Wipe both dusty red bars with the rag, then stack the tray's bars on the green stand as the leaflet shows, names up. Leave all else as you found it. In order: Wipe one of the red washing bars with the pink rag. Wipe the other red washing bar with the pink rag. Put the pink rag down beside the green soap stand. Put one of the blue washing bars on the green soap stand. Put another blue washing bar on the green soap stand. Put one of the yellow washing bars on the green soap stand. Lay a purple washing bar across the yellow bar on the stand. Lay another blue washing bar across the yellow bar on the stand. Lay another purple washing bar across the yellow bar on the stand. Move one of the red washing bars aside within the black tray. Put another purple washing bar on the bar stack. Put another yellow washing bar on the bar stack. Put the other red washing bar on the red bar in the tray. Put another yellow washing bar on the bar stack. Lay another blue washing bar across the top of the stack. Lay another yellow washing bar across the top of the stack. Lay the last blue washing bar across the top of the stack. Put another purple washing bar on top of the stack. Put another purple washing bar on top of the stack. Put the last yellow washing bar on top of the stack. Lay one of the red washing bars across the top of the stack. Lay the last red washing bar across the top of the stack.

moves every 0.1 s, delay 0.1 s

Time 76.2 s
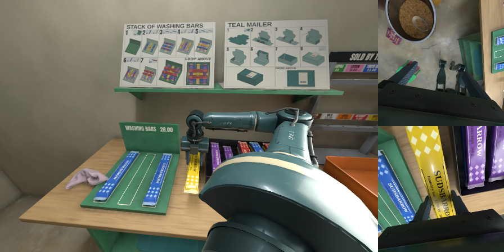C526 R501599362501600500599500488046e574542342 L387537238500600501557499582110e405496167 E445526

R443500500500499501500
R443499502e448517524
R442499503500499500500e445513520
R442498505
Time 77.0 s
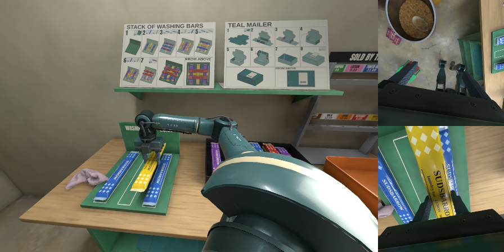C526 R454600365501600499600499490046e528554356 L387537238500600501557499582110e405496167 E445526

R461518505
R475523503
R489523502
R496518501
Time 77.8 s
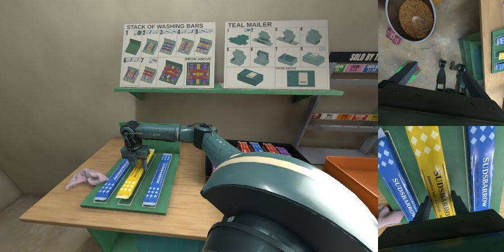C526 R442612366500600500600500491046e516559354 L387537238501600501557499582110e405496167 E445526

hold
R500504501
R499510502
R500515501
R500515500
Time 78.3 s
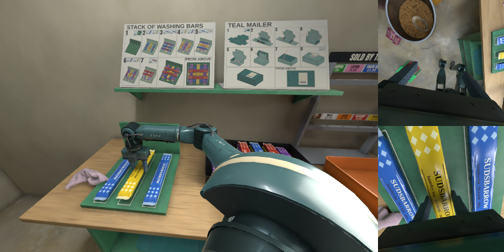C526 R441615367500600500600500491046e516560353 L387537238501600501557499582110e405496167 E445526

R500510500
R500506500500500500512
R500504500
hold
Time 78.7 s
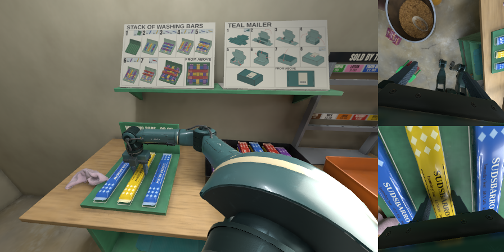C526 R441619367500600500600500491053e516561353 L387537238500600501557499582110e405496167 E445526

hold
R500500500
R500494500
R501487500
R505476499
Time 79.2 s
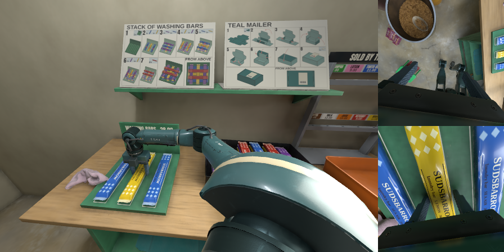C526 R441617367500600500600500491058e516561353 L387537238501600501557499582110e405496167 E445526

R510470497
R524474494
R539484492
R550491495
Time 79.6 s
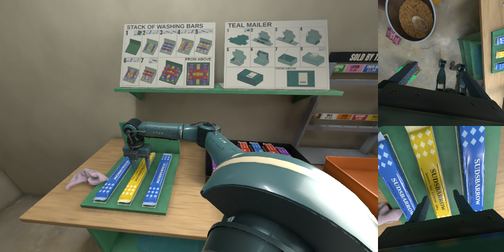C526 R449607365500600500600500491058e526557355 L387537238501600501557499582110e405496167 E445526

R554494501499501500500
R556495507
R556495512
R555494515500501500500
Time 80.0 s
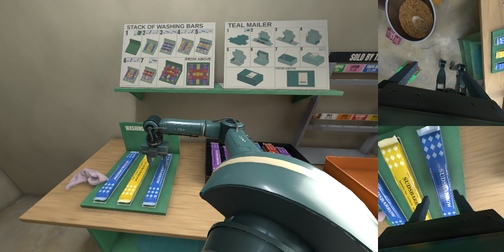C526 R471605366499600500599501490058e548552354 L387537238501600501557499582110e405496167 E445526

R554493517
R554493518500501499500
R554492520
R553492520
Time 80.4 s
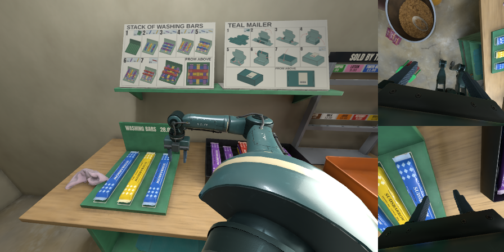C526 R493602373500600500599500489058e567545347 L387537238501600501557499582110e405496167 E445526

R553492520500501500500
R553493520
R553493520500501499500e526489480
R552493520500501499500e522493481
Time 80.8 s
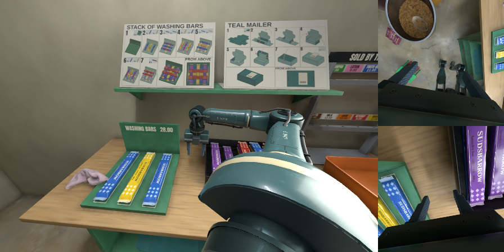C526 R515599381499600500599501488058e579539338 L387537238501600501557499582110e405496167 E445526

R549495519
R543499515
R535502512
R522507508
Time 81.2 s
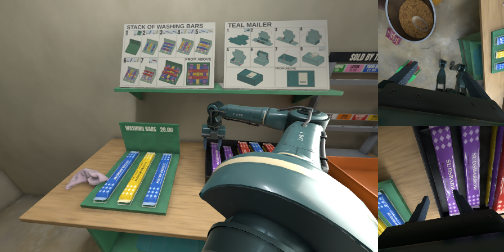C526 R534597388499600500599501487058e586536332 L387537238501600501557499582110e405496167 E445526

R511511504
R503510502
R501506500
R499503500
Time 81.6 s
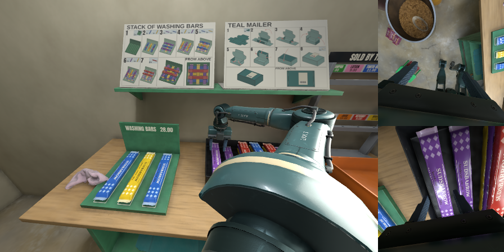C526 R539601390500600500599500487058e586536332 L387537238501600501557499582110e405496167 E445526

R499502500
hold
hold
hold
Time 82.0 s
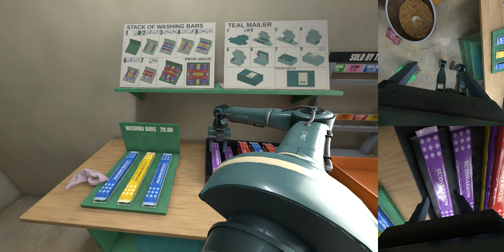C526 R539602390500600500599500487058e586536332 L387537238501600501557499582110e405496167 E445526

R500506500500501500500
R500514500
R500525499
R500531499
R501529500
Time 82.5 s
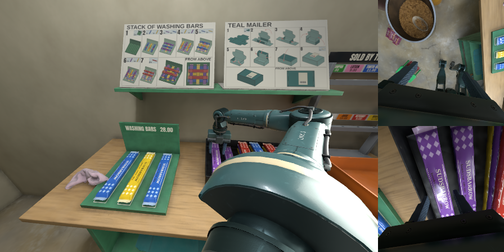C526 R539609390500600500599500486058e585536333 L387537238501600501557499582110e405496167 E445526

R501521500
R500511500
hold
R500500500
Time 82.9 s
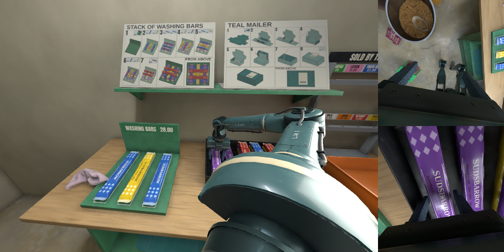C526 R539616390500600500599500486058e584537334 L387537238501600501557499582110e405496167 E445526

hold
R500500500500500500460
R500500500500500500460
R500500500500500500460
R500500500500500500460
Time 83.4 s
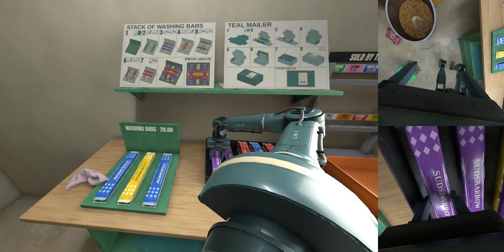C526 R539616390500600500599500486047e584537334 L387537238501600501557499582110e405496167 E445526

R500500500500500500490
R500500500500500500490
R500499500500500500490
R500494500
R500486500
R500472500
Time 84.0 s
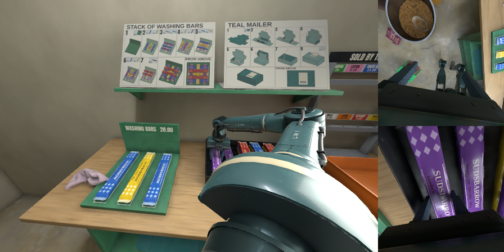C526 R539614390500600500599500486046e584536333 L387537238501600501557499582110e405496167 E445526

R498461499
R491460494500499500500e505501495
R482467487500497499500
R472479479500491500500
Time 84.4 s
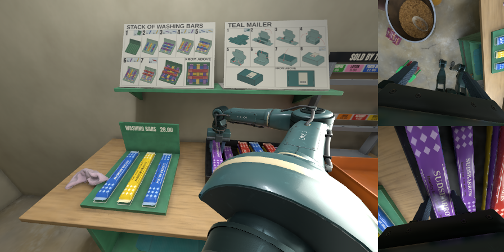C526 R535599387500600500599500488046e586536332 L387537238501600501557499582110e405496167 E445526

R466489474500485500500
R464497471500482500500
R465500472500481500500
R465501473499480500500
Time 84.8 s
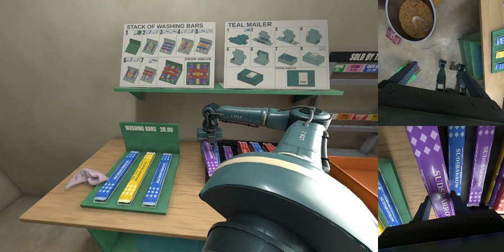C526 R521597376501600501599499512046e584537334 L387537238500600501557499582110e405496167 E445526

R465501474499480500500
R464502475500480500500
R463502477500480501500
R461501481500480501500
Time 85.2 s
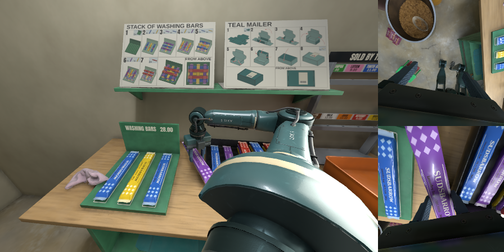C526 R506598366500600500592500540046e577540340 L387537238500600501557499582110e405496167 E445526

R459501486500480500500
R458501492500480500500
R457500497500480500500
R457500504500480500500e461514518
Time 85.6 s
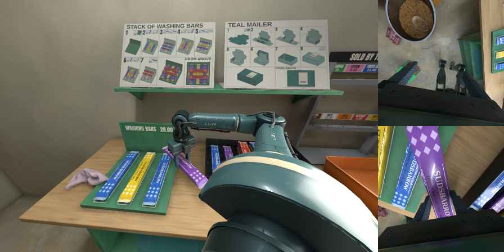C526 R489599362500600500576500565046e563547348 L387537238500600501557499582110e405496167 E445526

R458500510500480500500e458509516
R460500517500481501500e461508512
R462499521501481501500e460508510
R464500524501480500500
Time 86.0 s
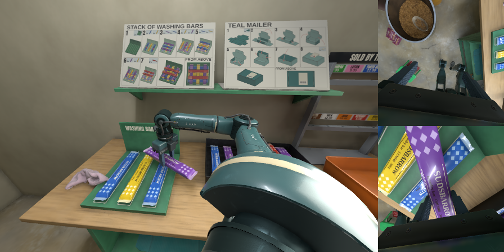C526 R472600368500600500555500584046e546551354 L387537238500600501557499582110e405496167 E445526

R466499527501480500500
R467499528501480500500
R467499529501481500500
R465500530501481500500
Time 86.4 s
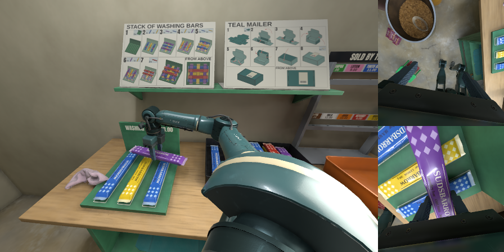C526 R458599379501600500528500596046e529553356 L387536238500600501557499582110e405496167 E445526

R465502530501483500500
R469506528501488501500
R475510523501493501500
R485513515
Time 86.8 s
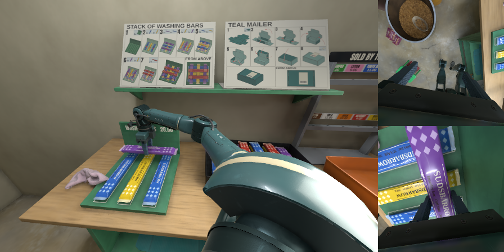C526 R445602390500600499510501600046e511552353 L387537238500600501557499582110e405496167 E445526

R493514507
R500510502
R501505501
hold
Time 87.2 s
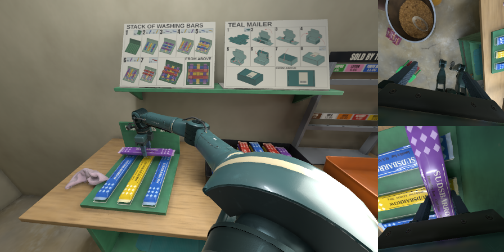C526 R444607392500600500509500600046e508554353 L387536238500600501557499582110e405496167 E445526

R500499500
hold
hold
R501503500
R501508500
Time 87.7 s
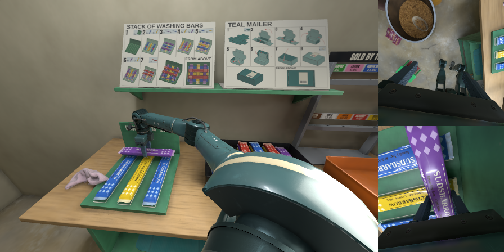C526 R444607392500600500509500600046e508554353 L387537238501600501557499582110e405496167 E445526

R501512500
R500512500
R500509499
R500506500500500500512
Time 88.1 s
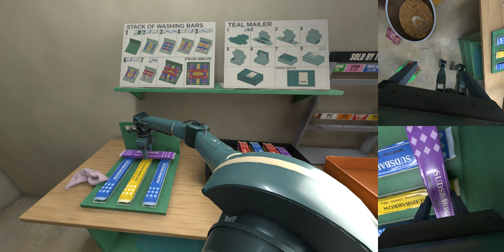C526 R444612392500600500510500600046e508556352 L387537238501600501557499582110e405496167 E445526

hold
R500502500
hold
R500499500
R500494500
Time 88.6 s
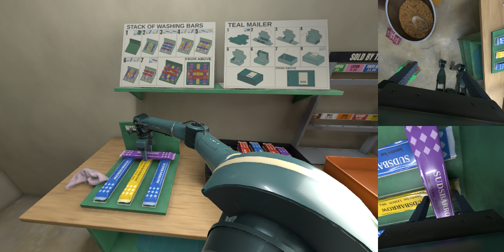C526 R444613392500600500510500600058e508557352 L387537238501600501557499582110e405496167 E445526

R501487499
R505477496
R510472491
R522476482
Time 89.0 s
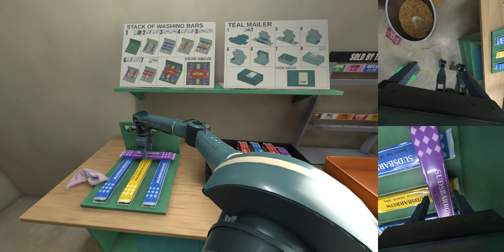C526 R445606391500600500510500600058e512554354 L387537238501600501557499582110e405496167 E445526

R533484473500502500500
R538493471499507500500
R537498475499513500500
R535500482499518499500
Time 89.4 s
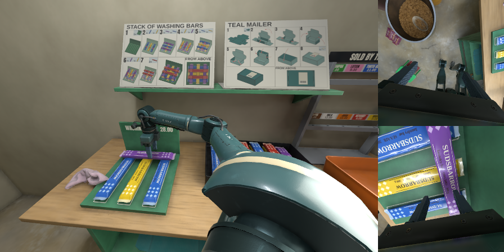C526 R458600381500600501516499599058e531553356 L387536238501600501557499582110e405496167 E445526

R534500488499520499500
R534500494499520500500
R534501497499519500500
R534500500499519500500
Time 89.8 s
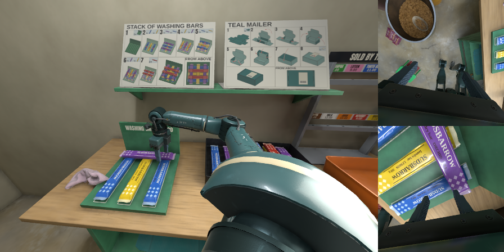C526 R472600377500600501542499591058e546551354 L387537238501600501557499582110e405496167 E445526

R534500501499520500500
R534499504500520500500
R533500505500520500500
R533500506500520500500
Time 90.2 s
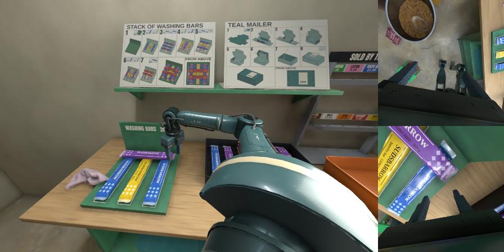C526 R486600378500600500566499575058e558548351 L387537238501600501557499582110e405496167 E445526

R533499507500519500500
R533499508500519500500
R533499509500520500500
R533500508499520500500
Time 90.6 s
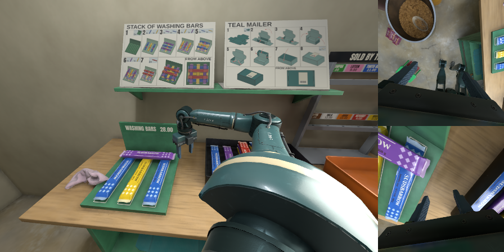C526 R500600381500600501585500553058e569544346 L387537238501600501557499582110e405496167 E445526

R533500508500519500500
R533500508500519500500
R533499509500520500500
R533499509500520500500
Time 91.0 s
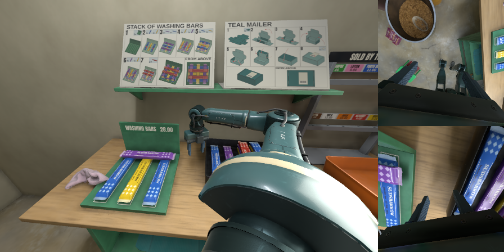C526 R514600384500600500596500528058e577540340 L387537238501600501557499582110e405496167 E445526

R533500508500519500500
R534501508500519500500
R535501509500519500500e513495488
R534504509500515500500
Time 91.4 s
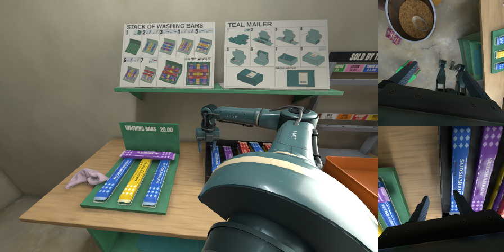C526 R528600387500600500600500500058e583537335 L387537238501600501557499582110e405496167 E445526

R531507508500510500500
R522511505500505499500
R511512503
R503510501
